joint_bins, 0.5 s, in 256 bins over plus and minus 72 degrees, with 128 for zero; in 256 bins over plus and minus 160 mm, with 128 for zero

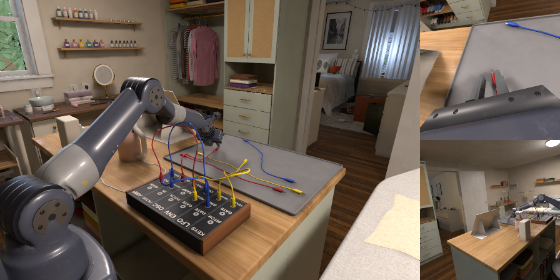R joints -13 67 45 18 22 158, 824 203 41, 69 28 -67, 36 -93 -1, 24. Torso joints 459. Base. Camera -20 -544 470, 69 64 -34, 68 -74 -1

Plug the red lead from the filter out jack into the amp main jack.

129 129 128 133 127 122 55 128 128 128 128
